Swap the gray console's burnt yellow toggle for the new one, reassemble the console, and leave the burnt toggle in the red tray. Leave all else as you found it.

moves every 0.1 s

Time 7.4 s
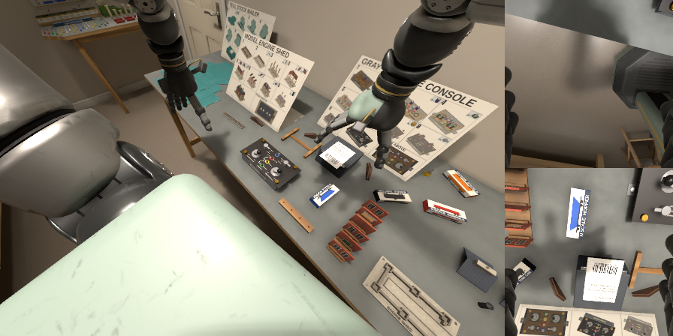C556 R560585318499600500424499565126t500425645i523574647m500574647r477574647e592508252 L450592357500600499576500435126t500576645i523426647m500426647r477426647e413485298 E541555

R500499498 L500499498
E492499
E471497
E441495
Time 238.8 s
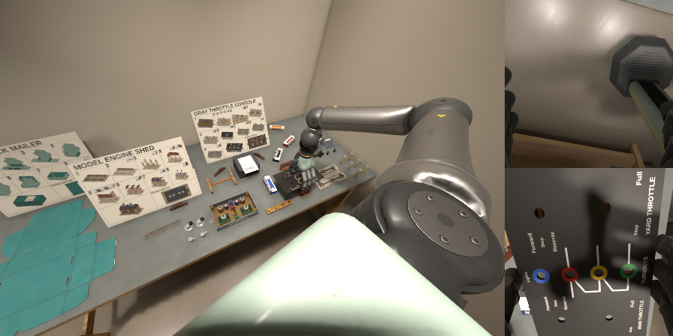C549 R554663373500600500544499410115t500430645i523563647m500563647r477563647e603560331 L363595213501600500582500558126t500576645i523426647m500426647r477426647e411488162 E466549

R549499520
R550498520
R550498520
R550498519
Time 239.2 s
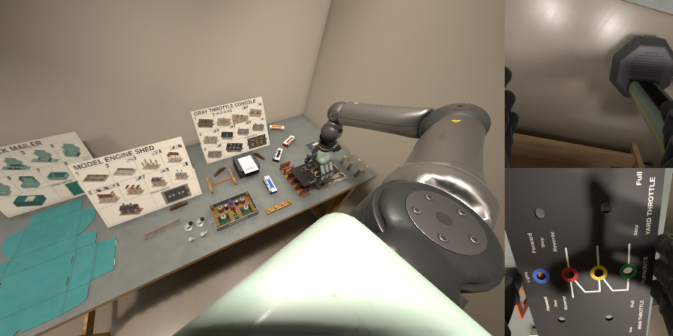C549 R578663384500600500544500410115t500430645i523563647m500563647r477563647e608560326 L363595213501600500582500558126t500576645i523426647m500426647r477426647e411488162 E466549

R550498519
R548500519
R539510516
R528522511e488502513
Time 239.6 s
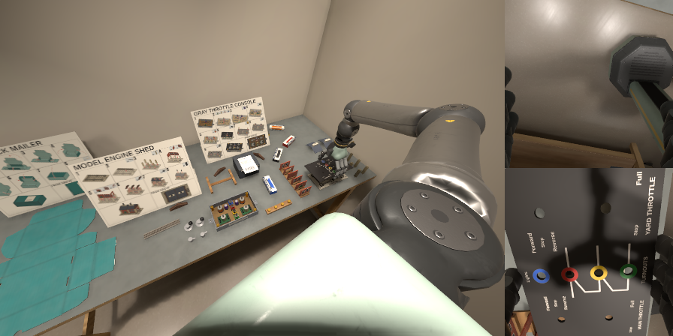C549 R597666392500600500544500410115t500430645i523563647m500563647r477563647e607561327 L363595213501600500582500558126t500576645i523426647m500426647r477426647e411488162 E466549

R514528505
R504529501
R500529498
R499525498
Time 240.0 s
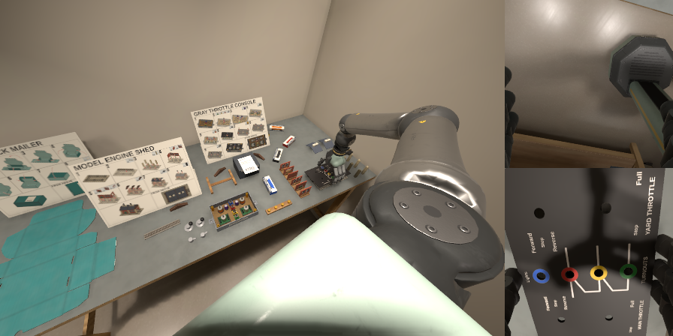C549 R599679393500600500544500410115t500430645i523563647m500563647r477562647e602565331 L363595213501600500582500558126t500576645i523426647m500426647r477426647e410488162 E466549

R500518498
R500510498500499500500
R500504499
hold
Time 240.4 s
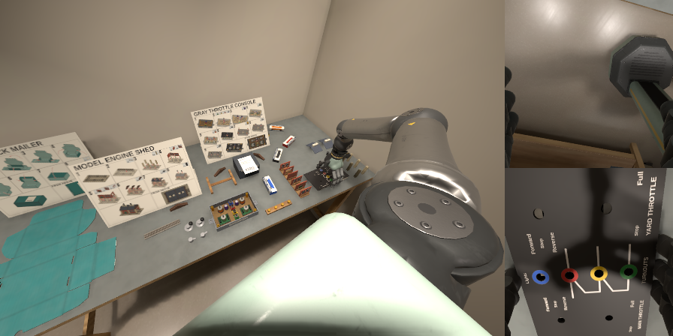C549 R599685393500600500544500410115t500430645i523563647m500563647r477563647e599567334 L363595213501600500582500558126t500576645i523426647m500426647r477426647e411488162 E466549

hold
hold
R499500498500500500500t500515503i500492501m500492501r500493501
Rt500505501i500497500m500497500r500497500
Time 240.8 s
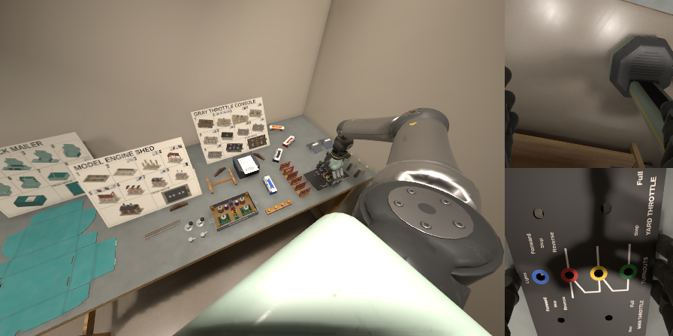C549 R599685393500600500544500410115t500430645i523563647m500563647r477562647e600567333 L363595213501600500582500558126t500576645i523426647m500426647r477426647e410488162 E466549

Rt500499500i500501500m500501500r500501500
hold
Ri500501500m500501500r500501500
R500499499t500500501i500501500m500501500r500501500
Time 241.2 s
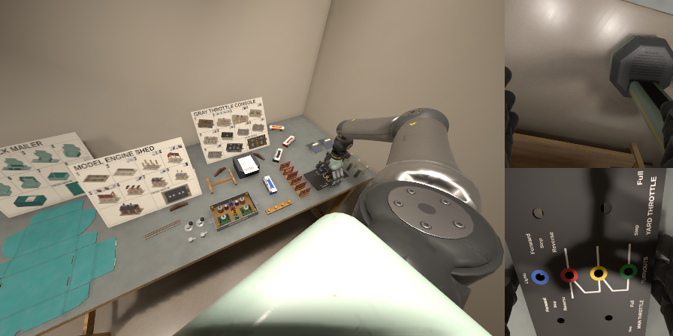C549 R599685393500600500544500410119t500428645i523564647m500564647r477564647e599567333 L363595213501600499582500558126t500576645i523426647m500426647r477426647e410488162 E466549

Rt500498500i500503500m500503500r500503500
Rt500495499i500508500m500508500r500508500
Rt500496500i500508500m500508500r500508500
Rt500498500i500506500m500506500r500506500
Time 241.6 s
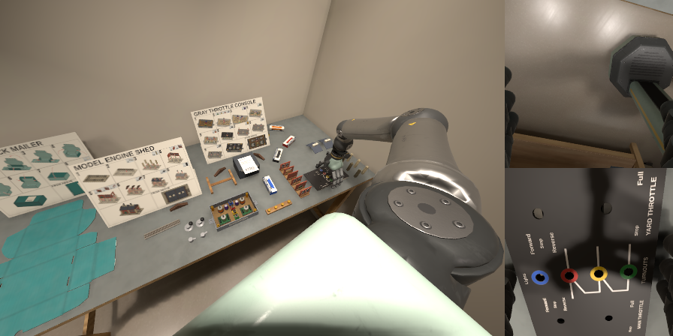C549 R599685393500600500544500410126t500423644i523573646m500573646r477572647e599567333 L363595213501600500582500558126t500576645i523426647m500426647r477426647e410488162 E466549

hold
hold
R500497499
R500489499
R500481499
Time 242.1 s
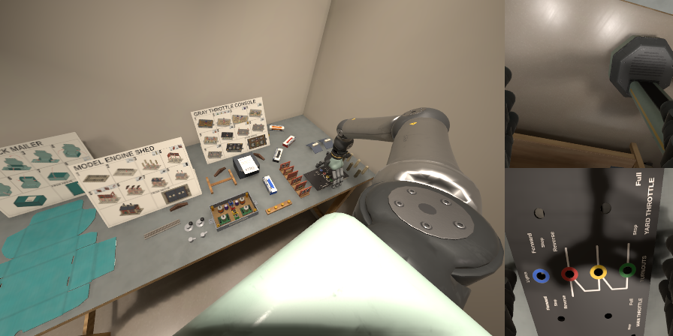C549 R599683393500600500544500410126t500424645i523574646m500574646r477574647e600566333 L363595213501600499582500558126t500576645i523426647m500426647r477426647e411488162 E466549

R500479499t500501500
R500481498
R499488498
hold
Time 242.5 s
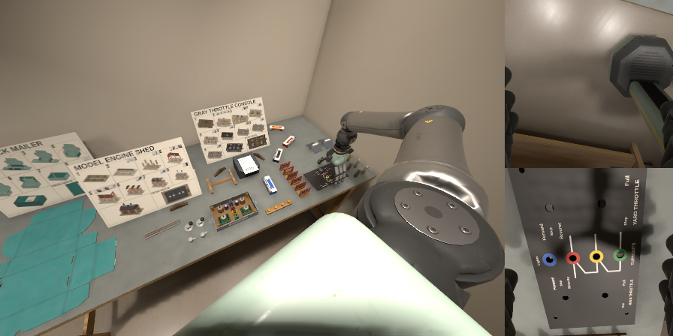C549 R599676393500600500544500410126t500425645i523574647m500574647r477574647e603564331 L363595213501600500582500558126t500576645i523426647m500426647r477426647e410488162 E466549

hold
hold
hold
hold
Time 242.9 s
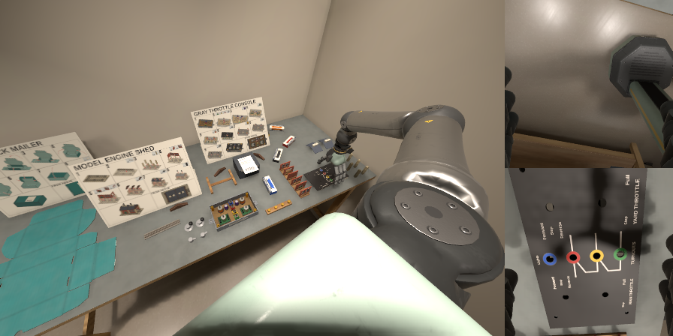C549 R599676393500600500544500410126t500425645i523574647m500574647r477574647e603564330 L363595213501600499582500558126t500576645i523426647m500426647r477426647e410488162 E466549

R500498498
R499498497
R499498498
hold
hold
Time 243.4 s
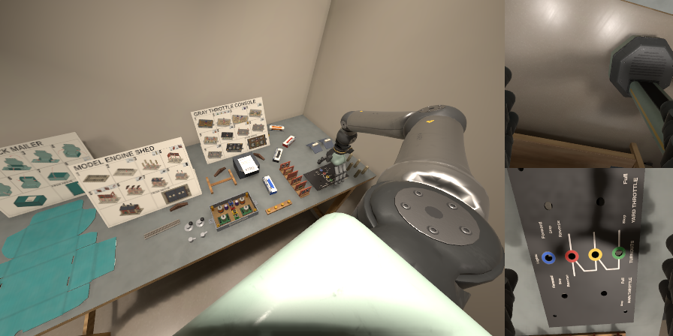C549 R599676393500600500544500410126t500425645i523574647m500574647r477574647e603564330 L363595213501600500582500558126t500576645i523426647m500426647r477426647e410488162 E466549

hold
Ri500502499r500502499
Ri500509496r500509496
Ri500517491r500517491
Ri500524486r500524486
Ri500517489r500519487
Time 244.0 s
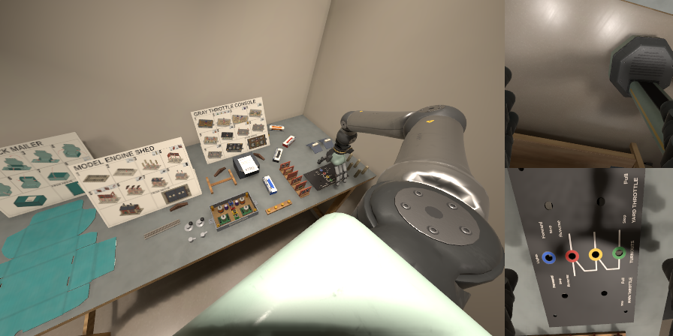C549 R599676393500600500544500410126t500425645i523585641m500574647r477585642e603564330 L363595213501600499582500558126t500576645i523426647m500426647r477426647e410488162 E466549

Ri500512491r500514490
Ri500507494
Ri500505496
hold
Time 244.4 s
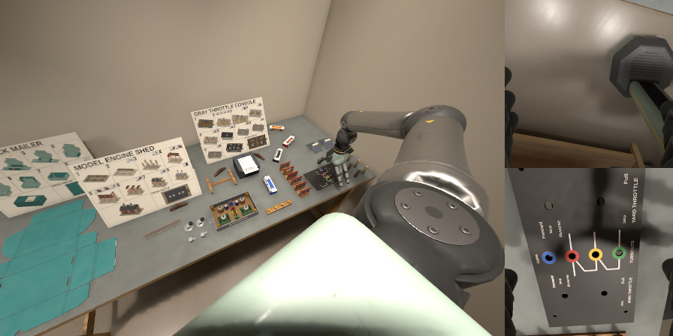C549 R599676393500600500544500410126t500424645i523602629m500574647r477603629e603564330 L363595213501600499582500558126t500576645i523426647m500426647r477426647e410488162 E466549

R500491499t500504500m500496500
R500477499t500508500m500493500
R494468496500503500500t500510500m500490500
R485468491500507500500t500511500m500490500
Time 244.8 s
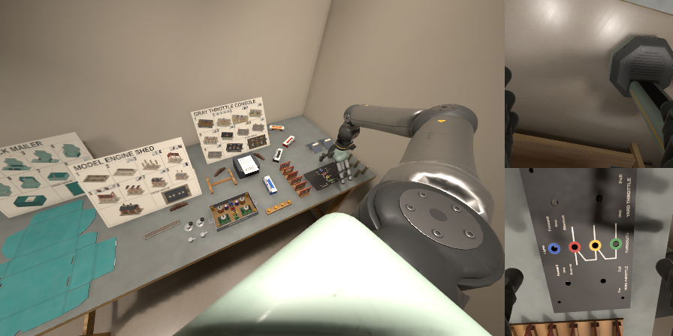C549 R598668392500600500543500410118t500431645i523603629m500567647r477603629e606561327 L363595213501600499582500558126t500576645i523426647m500426647r477426647e410488162 E466549

R474476487500510500500t500510500m500489500
R464487483500513500500t500508500m500489500
R460496481499515500500t500506500m500489500
R458499481499516500500t500506500m500489500
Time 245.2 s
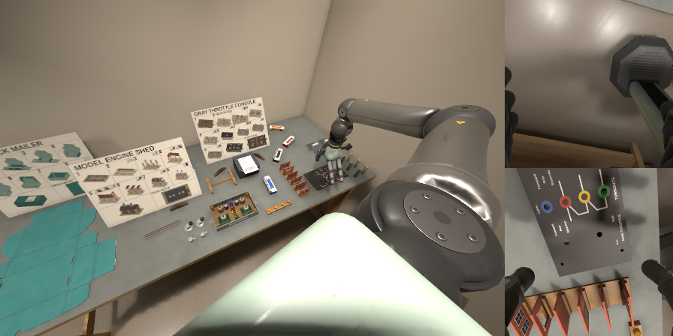C549 R584661386500600500525500403095t500441645i523603629m500554647r477603629e609560325 L363595213501600500582500558126t500576645i523426647m500426647r477426647e410488162 E466549

R458499481500516500500t500506500m500489500
R459500480500516500500t500507500m500488500
R459499480500516501500t500508500m500488500
R459499480500516501500t500509500m500488500
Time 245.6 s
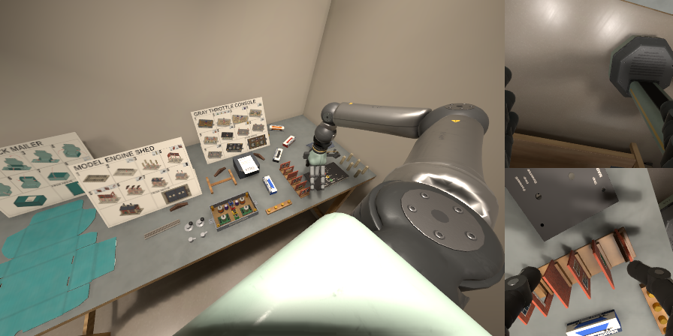C549 R568661379501600499504499400078t500447645i523603629m500542647r477603629e608560326 L363595213501600499582500558126t500576645i523426647m500426647r477426647e411488162 E466549

R459499480500516500500t500509500m500488500
R458499481500516500500t500509500m500488500
R458500481499516501500t500509500m500488500e484498516
R459500480499516501500t500509500m500494500e482498516
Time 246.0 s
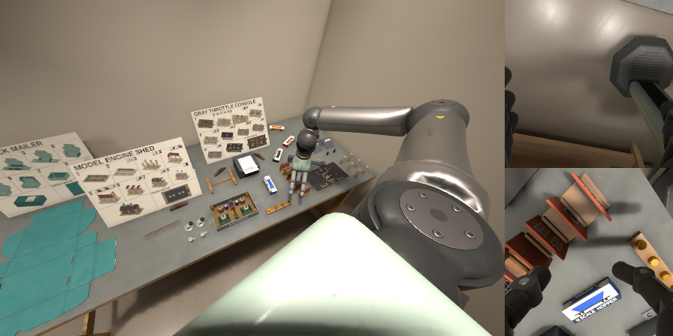C549 R548661369500600498477499403052t500457645i523603629m500527647r477603629e602560332 L363595213501600499582500558126t500576645i523426647m500426647r477426647e411488162 E466549

R459498481500516501500t500509500m500494500e480499517
R460499481500516500500t500511500m500496500e478501516
R460499481500516500500t500512500e476499517
R459500480500516501500t500513500
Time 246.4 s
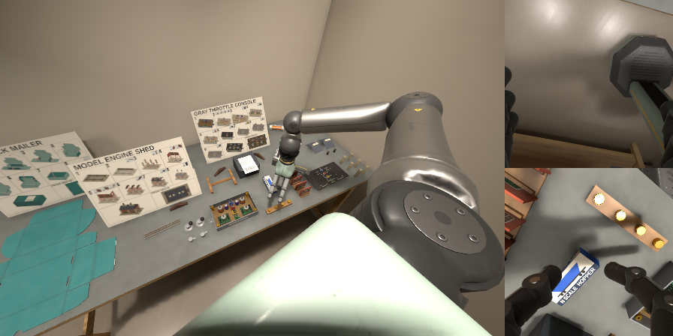C549 R530661361500600498454498411036t500468646i523603629m500521647r477603629e592560339 L363595213501600500582500558126t500576645i523426647m500426647r477426647e411488162 E466549

R458499481500516501500t500503499m500495499
R459500480500516501500t500507498i500498502m500488496r500498502
R459499481500516501500t500503500i500499500m500501500r500500499
R460500480500515501500t500505499m500498499r500499500
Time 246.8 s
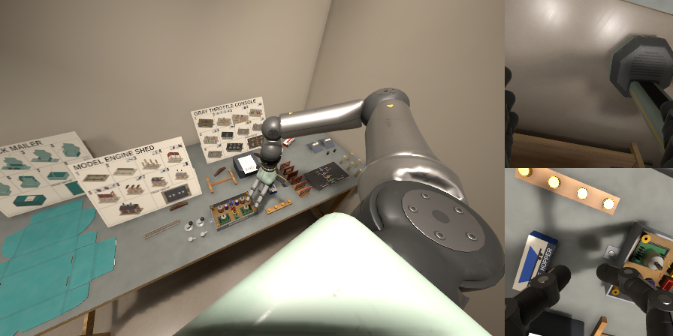C549 R512661352499600498434498425021t500475645i523602630m500514645r477602630e579561346 L363595213501600500582500558126t500576645i523426647m500426647r477426647e411488162 E466549

R459499481500515501500t500502501i500501499m500507502r500501499e461501514
R459499480500516501500i500504496r500504496
R460499481500516501500t500501500i500504496r500504496
R460500481500516501500i500504496r500504496
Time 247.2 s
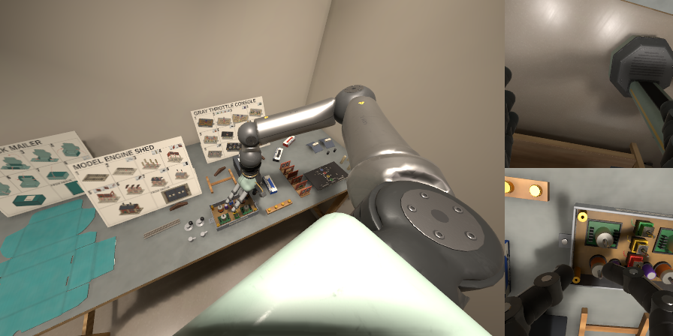C549 R496660345498600499420497441025t500477645i523600632m500520646r477600632e563562351 L363594213501600500582500558126t500576645i523426647m500426647r477426647e412488162 E466549

R463504482500515501500i500502498r500503498
R467511484500513501500r500502498
R476518488500510500500r500503497
R487522493500505500500
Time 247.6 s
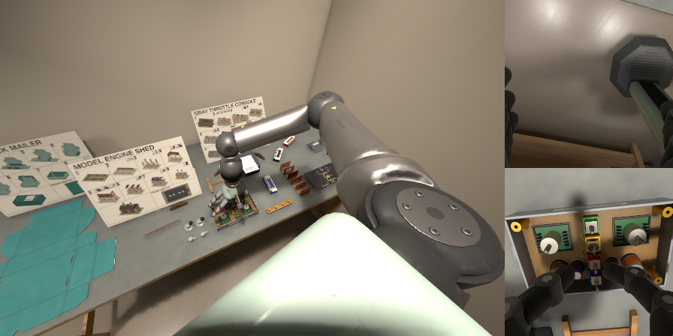C549 R480665337498600499408497460025t500478645i523599632m500520647r477601630e547567352 L363594213501600500582500558126t500576645i523426647m500426647r477426647e412488162 E466549

R496519496500502501500e492508499
Re497503499
hold
Ri500503498
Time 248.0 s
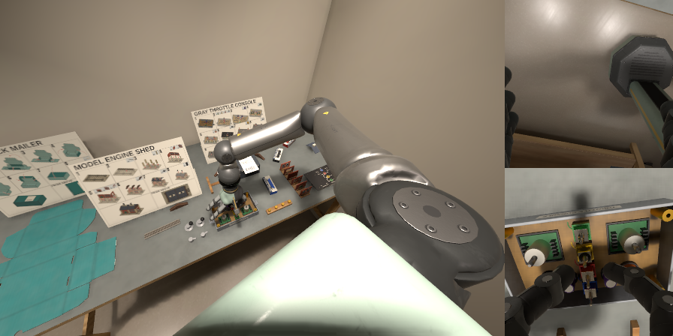C549 R478671336497600499407497462025t500478645i523599633m500520647r477603629e545570352 L363595213501600500582500558126t500576645i523426647m500426647r477426647e412488162 E466549

R501500500
R501503501i500504496
R502509502
R502513501i500502498
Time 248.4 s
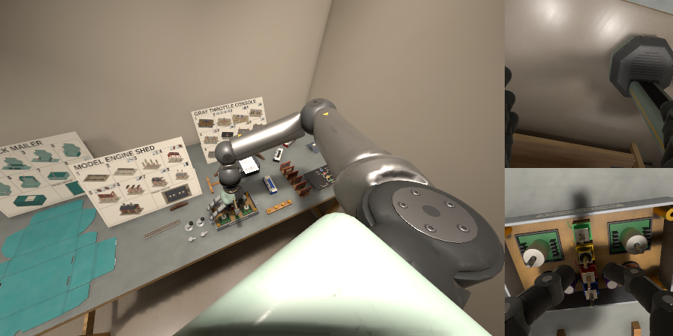C549 R478673337497600499407497462025t500478645i523602630m500520647r477603629e545571352 L363595213501600500582500558126t500576645i523426647m500426647r477426647e412488162 E466549

R502513500
R501512500
R501512499
R501510499
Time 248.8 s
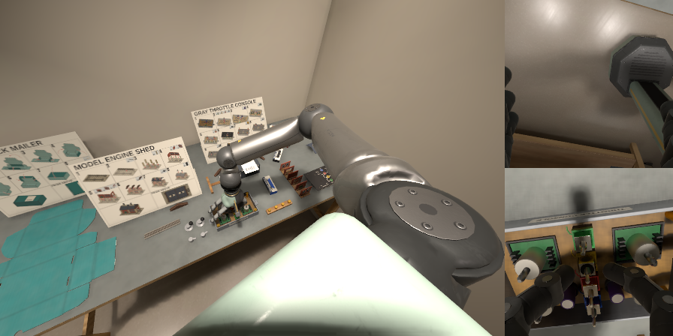C549 R478678337497600499407497462025t500478645i523603629m500520647r477603629e544574351 L363595213501600500582500558126t500576645i523426647m500426647r477426647e412488162 E466549

hold
hold
Rt500501500m500498500
Rt500504500m500495500
hold
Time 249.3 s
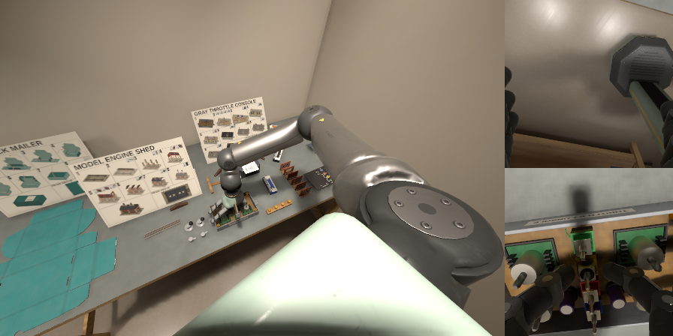C549 R478680337497600499407497462023t500479645i523603629m500519647r477603629e544575351 L363595213501600500582500558126t500576645i523426647m500426647r477426647e412488162 E466549

Rt500504500m500495500
Rt500504500m500495500
Rt500504500m500495500
Rt500504500m500495500
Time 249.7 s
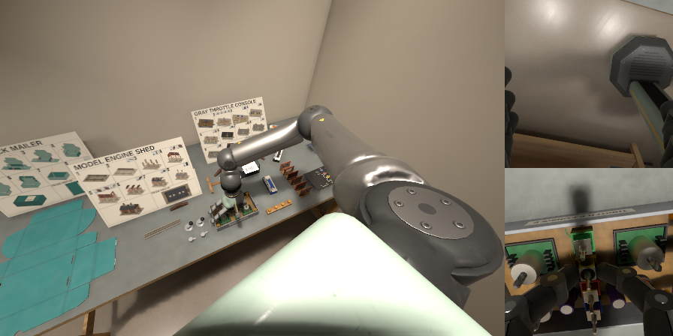C549 R478680337497600499407497462013t500483645i523603629m500513647r477603629e544575351 L363595213501600500582500558126t500576645i523426647m500426647r477426647e412488162 E466549

Rt500499500m500497500
Rt500504499i500498502m500493497r500498501
Rt500509496i500495505m500486493r500495505
Rt500513494i500494505m500481490r500494505
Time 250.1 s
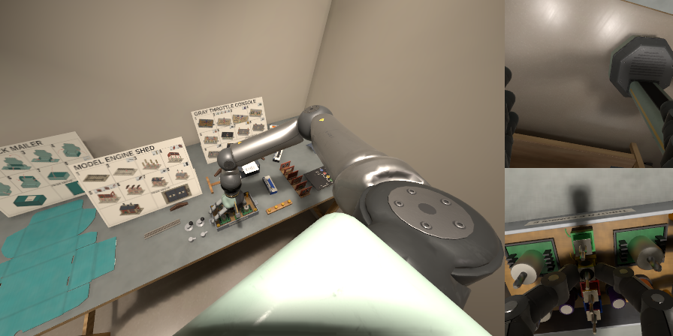C549 R478680337497600499407497462010t500484645i523602630m500511646r477601630e544575351 L363595213501600500582500558126t500576645i523426647m500426647r477426647e412488162 E466549

Ri500494505m500483492r500494505
Rt500513495i500494505m500482492r500493506
Ri500494505r500494504
Ri500493505r500497502
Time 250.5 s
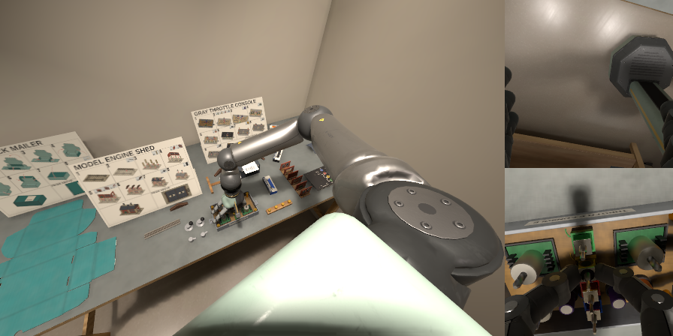C549 R478680337497600499407497462009t500485644i523595636m500511646r477592638e544575351 L363595213501600500582500558126t500576645i523426647m500426647r477426647e412488162 E466549

Rr500497502
Rr500495503
R502500500i500495503
Rt500512495i500495503r500497502
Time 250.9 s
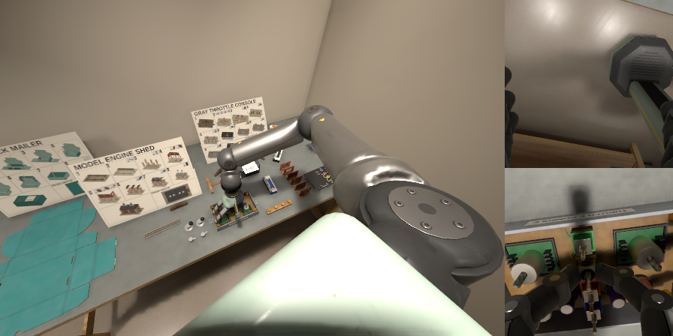C549 R478680337497600499408496462009t500485644i523589639m500511646r477587641e545575351 L363595213501600500582500558126t500576645i523426647m500426647r477426647e412488162 E466549

R502500500i500495503r500497501
Ri500495503r500498501
hold
Rr500497502
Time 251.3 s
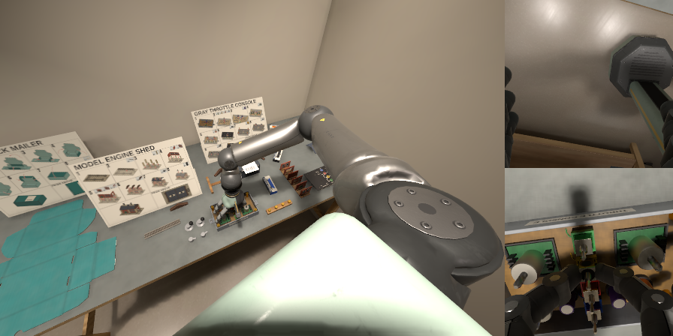C549 R479680337496600498408496462009t500485644i523587641m500511646r477584642e545575351 L363595213501600500582500558126t500576645i523426647m500426647r477426647e412488162 E466549

R502498500
R502495500
R501487500r500500499
R501476500
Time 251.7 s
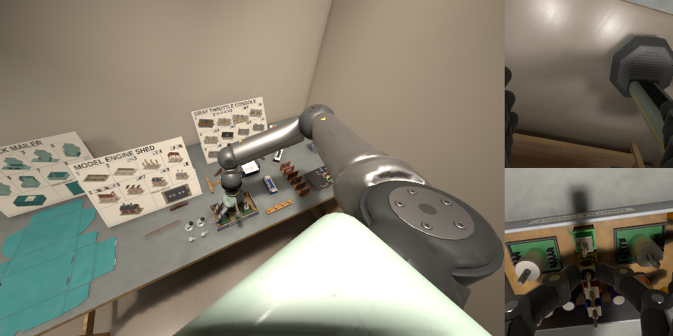C549 R479678337497600498408496462009t500485644i523583643m500511646r477581644e545574351 L363595213501600500582500558126t500576645i523426647m500426647r477426647e412488162 E466549

R500466501500499500500e501481503
R501460503500498500500r500497501e502477503
R501458511501495500500e502468503
R501459520501491500500e504464502
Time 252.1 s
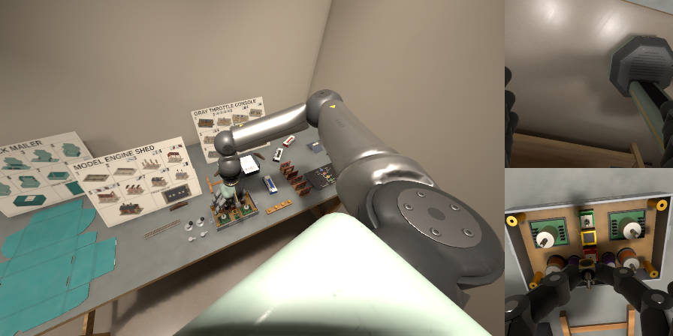C549 R479661340497600500409497458009t500485644i523583643m500511646r477580644e547563353 L363595213501600500582500558126t500576645i523426647m500426647r477426647e412488162 E466549

R501462529501486500500e507470501
R502466537502482501500e505471498
R502470541503480501500e505470498
R502470543503479501500e504477498
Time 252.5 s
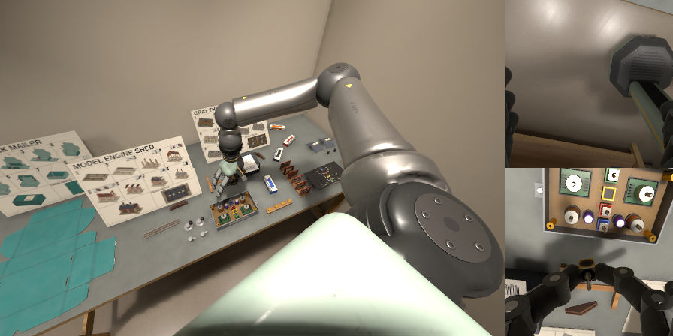C549 R479645355495600502423497436009t500485644i523583643m500511646r477579645e551549352 L363594213501600500582500558126t500576645i523426647m500426647r477426647e412488162 E466549

R502470543503479501500e504482498
R503472543503479501500e502483497
R502471543502479502500
R502470542502479502500
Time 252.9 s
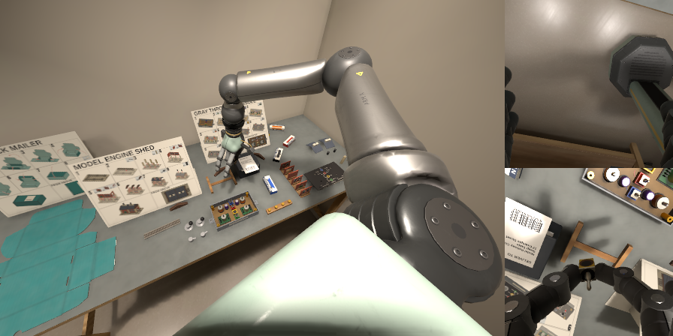C549 R479633374491600503447498415009t500485644i523583643m500511646r477579645e552541351 L363595213501600500582500558126t500576645i523426647m500426647r477426647e412488162 E466549

R503471543503479502500
R502471543503479502500
R502470543502479503500
R502471542501479503500
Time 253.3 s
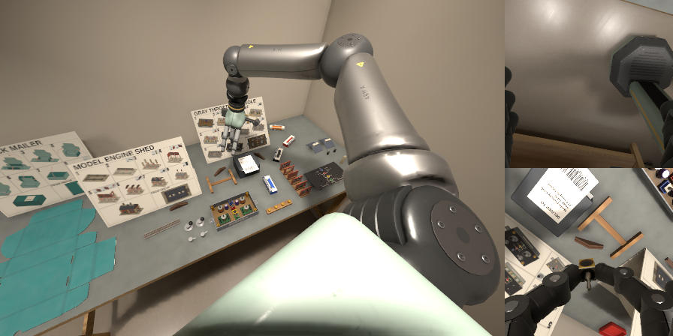C549 R479620394486599502477499403009t500485644i523583643m500511646r477579645e548536350 L363594213501600500582500558126t500576645i523426647m500426647r477426647e412488162 E466549

R503475537501481502500
R502479529502485501500
R501486519502490501500
R501493507
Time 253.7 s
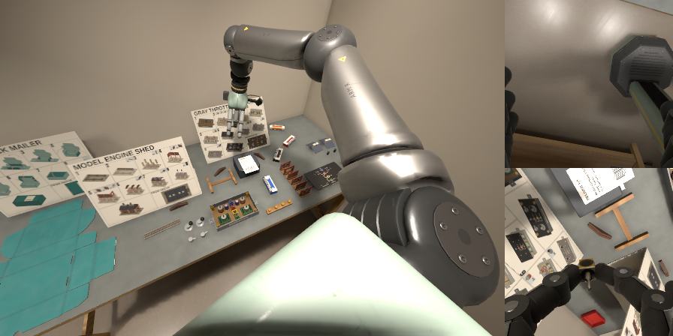C549 R480612407483599500500500400009t500485644i523583643m500511646r477579645e538532348 L363595213501600500582500558126t500576645i523426647m500426647r477426647e412488161 E466549

hold
hold
hold
hold
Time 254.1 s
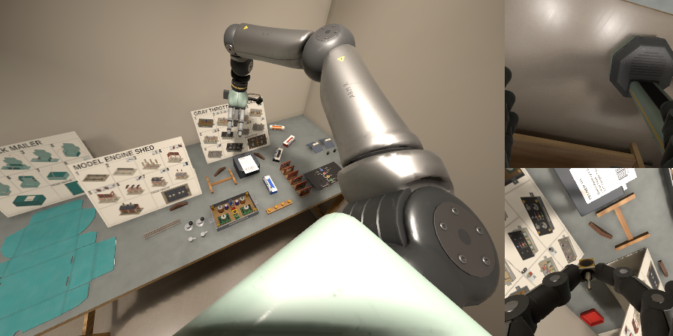C549 R480611407483599500500500400009t500485644i523583643m500511646r477579645e538532349 L363594213501600500582500558126t500576645i523426647m500426647r477426647e412488162 E466549

hold
R500500498
hold
hold
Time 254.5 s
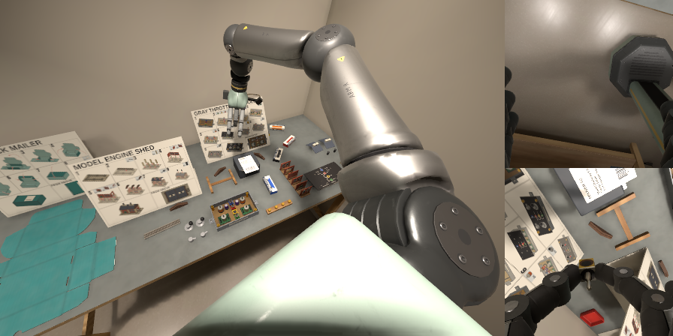C549 R480611407483599500500500400009t500485644i523583643m500511646r477579645e538532349 L363595213501600500582500558126t500576645i523426647m500426647r477426647e412488162 E466549

hold
R508499495499513501500
R516498490499527501500
R524496487499538501500e540499499
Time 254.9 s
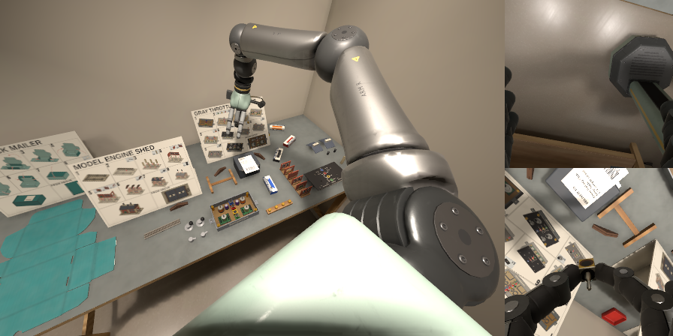C549 R483611405483598503481499402009t500485644i523583643m500511646r477579645e546533349 L363595213501600500582500558126t500576645i523426647m500426647r477426647e412488161 E466549

R527495485499544502500e539494496
R527496484499547503500e537497495
R526496484499548502500e530497494
R525496485499548502500e525497494
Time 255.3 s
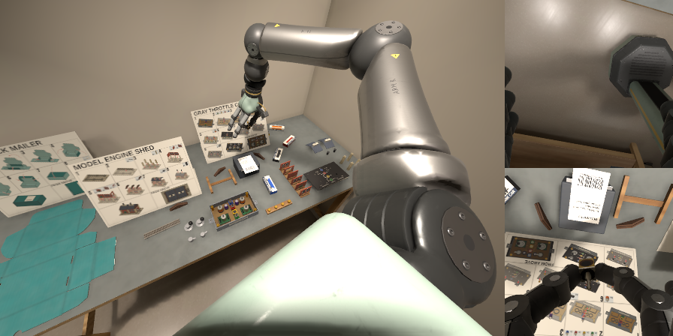C549 R495609399486598514417496444009t500485644i523583643m500511646r477579645e562531347 L363594213501600500582500558126t500576645i523426647m500426647r477426647e411488162 E466549

R524496486499545502500e520493493
R521497488500538502500e515492493
R515497490500528501500
R509498494500516501500
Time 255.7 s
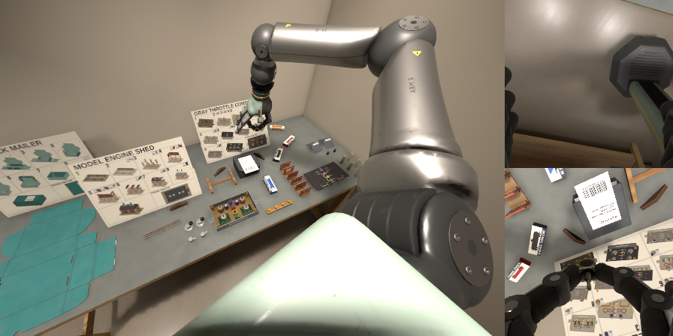C549 R503608394493598518401494492009t500485644i523583643m500511646r477579645e570529344 L363595213501600500582500558126t500576645i523426647m500426647r477426647e411488162 E466549

hold
hold
R500499499
hold
hold
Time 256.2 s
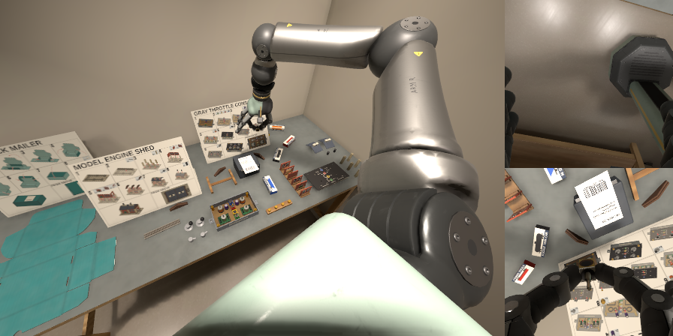C549 R503608394493598519400494494009t500485644i523583643m500511646r477579645e571529344 L363595213501600500582500558126t500576645i523426647m500426647r477426647e412488162 E466549

hold
R501498499
hold
hold
hold
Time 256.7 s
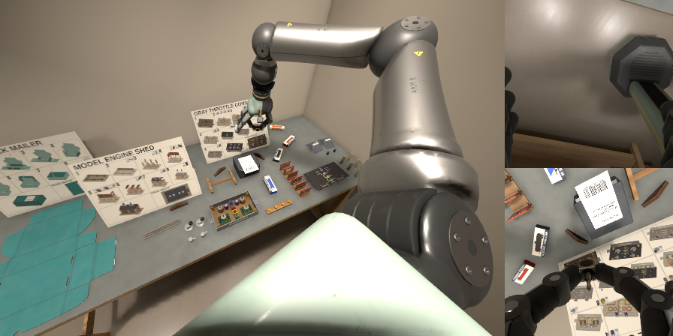C549 R503608394493598519400494494009t500485644i523583643m500511646r477579645e571529344 L363595213501600500582500558126t500576645i523426647m500426647r477426647e412488162 E466549

B502500502
B508500509
B516501518
B525501527
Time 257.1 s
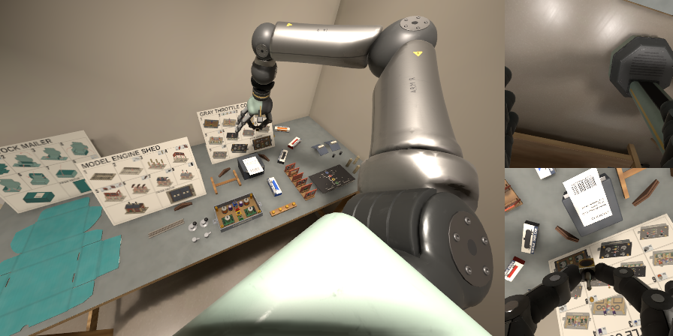C549 R503608395492598519400493493009t500485644i523583643m500511646r477579645e571529344 L363594213500600500582500558126t500576645i523426647m500426647r477426647e410488163 E466549

B533501535
B540502543
B545503549
B550503555
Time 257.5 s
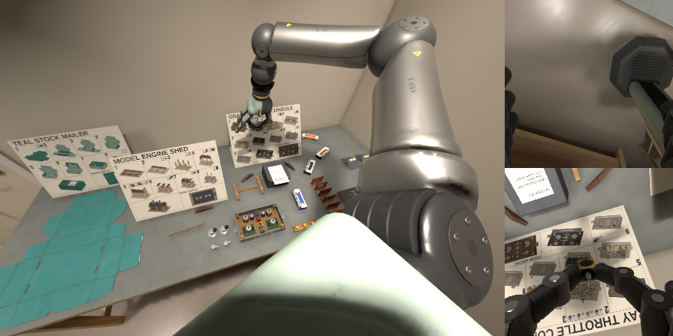C549 R503608395492598518400494493009t500485644i523583643m500511646r477579645e574529341 L363595213501600499582500558126t500576645i523426647m500426647r477426647e411488162 E466549

B552504558
B555504561
B555504562
B554504560
